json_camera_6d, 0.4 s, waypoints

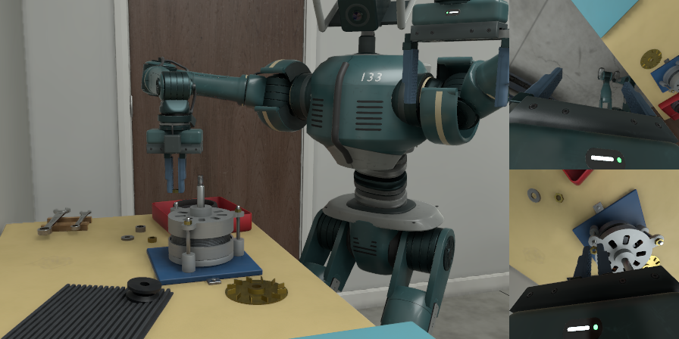R -166 36 1167, -1 99 16, 100 1 0, 12. L 266 -98 743, -1 99 17, -78 -11 61, 110. Base. Camera 381, 1 -99 -17
{"right": {"position": [-0.166, 0.036, 1.167], "rotation": [0.004, -0.162, 0.987, 1.000, 0.009, -0.003], "gripper": 0.012}, "left": {"position": [0.266, -0.098, 0.743], "rotation": [-0.623, 0.126, -0.772, -0.782, -0.109, 0.614], "gripper": 0.110}, "base": [0.000, 0.000, 0.000]}

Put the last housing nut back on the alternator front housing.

{"right": {"position": [-0.166, 0.054, 1.170], "rotation": [0.008, -0.162, 0.987, 1.000, 0.010, -0.007], "gripper": 0.000}, "left": {"position": [0.266, -0.098, 0.743], "rotation": [-0.623, 0.126, -0.772, -0.782, -0.109, 0.614], "gripper": 0.110}, "base": [0.000, 0.000, 0.000]}
